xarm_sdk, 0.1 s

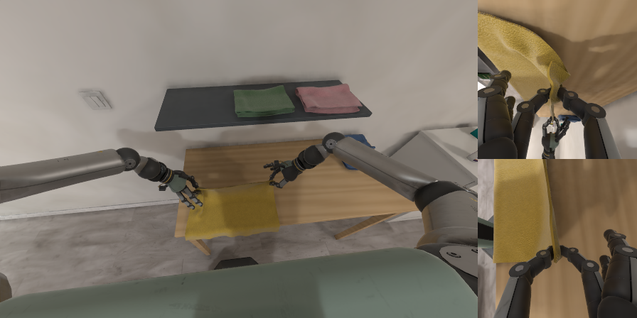R 489 -205 105, 6 54 -84, 100 -4 4, 0, tips 0 -9 145, 23 78 145, 0 7 148, -23 78 145. L 485 148 105, 2 -55 -84, 100 1 2, 0, tips 0 7 144, 23 -78 145, 0 -6 148, -23 -78 145. Base. Head -6 52. Camera 130 -8 765, 61 -6 -79, -10 -99 0
right.set_servo_cartesian([489.2, -204.8, 104.9, 177.1, -32.9, 89.4])
right.set_gripper_position(0)
right.move_thumb(0.0, -8.5, 145.3)
right.move_index(23.0, 77.7, 144.8)
right.move_middle(0.0, 6.5, 148.2)
right.move_ring(-23.0, 77.9, 145.2)
left.set_servo_cartesian([485.4, 148.1, 105.2, 178.8, 33.1, 90.0])
left.set_gripper_position(0)
left.move_thumb(0.0, 7.2, 144.2)
left.move_index(23.0, -77.6, 145.3)
left.move_middle(0.0, -5.5, 148.4)
left.move_ring(-23.0, -77.8, 145.4)
base.move(0.0, 0.0, 0.0)
head.move(-6.0, 52.0)

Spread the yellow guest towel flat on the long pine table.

right.set_servo_cartesian([505.7, -204.6, 87.8, 176.1, -32.3, 89.5])
right.move_thumb(0.0, 18.3, 129.5)
right.move_index(23.0, 77.5, 145.0)
right.move_middle(0.0, -34.1, 119.1)
right.move_ring(-23.0, 77.7, 145.3)
left.set_servo_cartesian([501.9, 147.9, 89.0, 178.4, 32.9, 90.1])
left.move_thumb(0.0, -17.8, 129.9)
left.move_index(23.0, -77.3, 145.4)
left.move_middle(0.0, 35.4, 117.9)
left.move_ring(-23.0, -77.7, 145.4)
base.move(0.1, 0.0, 0.0)
head.move(-5.9, 51.9)
